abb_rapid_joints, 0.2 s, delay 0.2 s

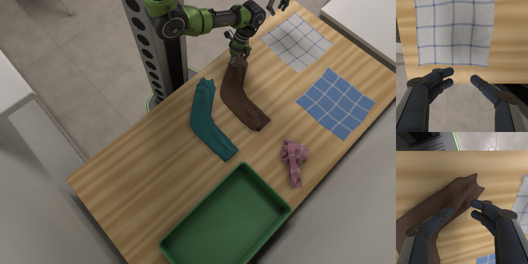R joints -57 -2 76 -10 -99 -17, 271 43 842, 10 20 -97, 25 94 22, 32, tips 0 -25 145, 12 24 147, -12 24 147. L joints 38 -17 99 23 -108 26, 307 325 904, 21 4 -98, -41 -90 -12, 30, tips 0 24 145, 12 -23 146, -12 -23 146. Torso joints 843. Base. Camera 441 -624 1750, -16 29 -94, 86 51 1
T_ROB_R: MoveAbsJ [-56.9,-2.4,75.9,-10.3,-98.7,-16.6], vmax, fine, tool0;
T_ROB_R: g_MoveTo 31.6;
T_ROB_R: Set_thumb [0.0,-24.8,145.5];
T_ROB_R: Set_index [11.5,23.9,146.6];
T_ROB_R: Set_middle [-11.5,23.7,146.9];
T_ROB_L: MoveAbsJ [37.5,-16.7,98.9,23.3,-107.5,25.6], vmax, fine, tool0;
T_ROB_L: g_MoveTo 30.4;
T_ROB_L: Set_thumb [0.0,24.3,145.2];
T_ROB_L: Set_index [11.5,-23.1,146.3];
T_ROB_L: Set_middle [-11.5,-23.3,146.4];
Set_torso [843.2];
Set_base [0.0,0.0,0.0];

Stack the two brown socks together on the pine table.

T_ROB_R: MoveAbsJ [-61.7,2.0,70.0,-16.4,-100.3,-25.3], vmax, fine, tool0;
T_ROB_R: Set_thumb [0.0,-24.9,145.5];
T_ROB_R: Set_index [11.5,23.4,146.6];
T_ROB_R: Set_middle [-11.5,23.1,146.9];
T_ROB_L: MoveAbsJ [38.6,-15.7,97.9,25.2,-107.0,28.4], vmax, fine, tool0;
T_ROB_L: g_MoveTo 30.1;
T_ROB_L: Set_thumb [0.0,24.0,145.2];
T_ROB_L: Set_index [11.5,-22.9,146.2];
T_ROB_L: Set_middle [-11.5,-23.6,146.5];
